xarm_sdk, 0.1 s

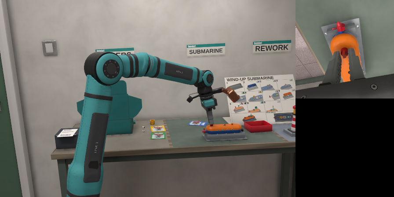R 285 -682 891, -5 -17 -98, 96 -27 0, 15. Base. Camera -933 0 1310, 94 -27 -20, -29 -96 -5
arm.set_servo_cartesian([285.2, -681.5, 891.5, 180.0, 10.2, 74.5])
arm.set_gripper_position(114)
base.move(0.0, 0.0, 0.0)

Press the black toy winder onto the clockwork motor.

arm.set_servo_cartesian([287.2, -676.4, 918.8, 179.6, 9.9, 75.0])
